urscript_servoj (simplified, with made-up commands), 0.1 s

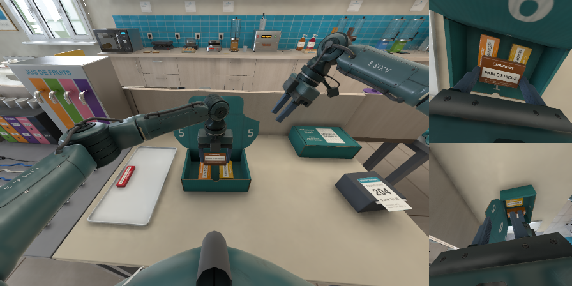R joints 99 44 -86 73 -68 86 -60, 564 -217 252, 7 41 -91, -100 0 -7, 41. L joints 81 10 -82 76 79 -95 65, 497 -2 102, 0 1 -100, -1 -100 -1, 85. Torso joints 363. Base. Head 0 40. Camera 114 0 501, 77 0 -64, 0 -100 0
right: servoj([1.7307, 0.7631, -1.4959, 1.2673, -1.1855, 1.5077, -1.0462])
right: rq_move(161)
left: servoj([1.4103, 0.1666, -1.4277, 1.3326, 1.3812, -1.6502, 1.1410])
left: rq_move(59)
set_torso([0.363])
set_base([0.000, 0.000, 0.0000])
set_head([-0.0012, 0.6989])

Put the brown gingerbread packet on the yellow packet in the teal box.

right: servoj([1.7299, 0.7613, -1.4963, 1.2662, -1.1857, 1.5069, -1.0459])
left: servoj([1.3855, 0.0662, -1.4709, 1.2292, 1.3638, -1.5867, 1.1368])
left: rq_move(62)
set_head([-0.0012, 0.7014])
